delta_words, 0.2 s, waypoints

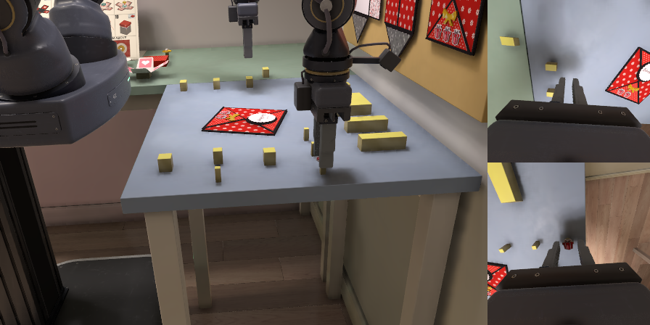R 113 278 606, 0 100 0, 4 0 -100, 35. L 2 211 1098, 0 100 0, 6 0 -100, 14. Camera 313, -2 43 90, 100 4 0

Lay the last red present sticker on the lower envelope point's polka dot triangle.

R right 0 tipaway 0 close 16 L right 0
